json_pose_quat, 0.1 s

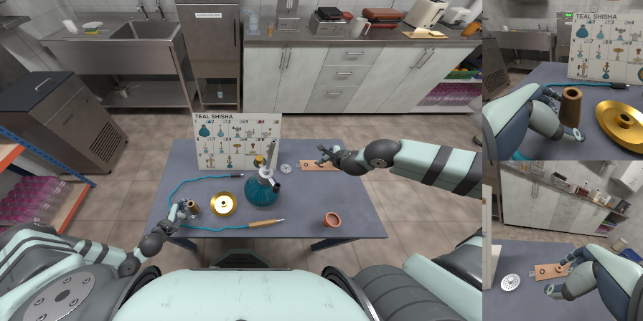R 501 -316 940, 29 30 -91, 73 -68 1, 28, tips 13 11 104, 13 68 105, 5 36 62, -8 34 55. L 353 213 776, 37 -67 -64, -87 -49 0, 44, tips 13 0 105, 13 -77 105, 5 -36 63, -9 -33 55. Base. Head 0 55. Camera 126 0 1459, 57 0 -82, 0 -100 0
{"right": {"position": [0.501, -0.316, 0.940], "rotation": [0.081, -0.895, -0.393, -0.195], "gripper": 0.028, "thumb": [0.013, 0.011, 0.104], "index": [0.013, 0.068, 0.105], "middle": [0.005, 0.036, 0.062], "ring": [-0.008, 0.034, 0.055]}, "left": {"position": [0.353, 0.213, 0.776], "rotation": [0.215, 0.780, -0.459, 0.367], "gripper": 0.044, "thumb": [0.013, 0.000, 0.105], "index": [0.013, -0.077, 0.105], "middle": [0.005, -0.036, 0.063], "ring": [-0.009, -0.033, 0.055]}, "base": [0.000, 0.000, 0.000], "head": [0.003, 0.959]}

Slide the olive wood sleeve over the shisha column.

{"right": {"rotation": [0.082, -0.895, -0.392, -0.196], "index": [0.012, 0.067, 0.105]}, "left": {"position": [0.354, 0.209, 0.774], "rotation": [0.215, 0.781, -0.459, 0.366], "gripper": 0.041, "thumb": [0.013, -0.001, 0.105], "index": [0.013, -0.076, 0.105], "middle": [0.005, -0.036, 0.062]}}
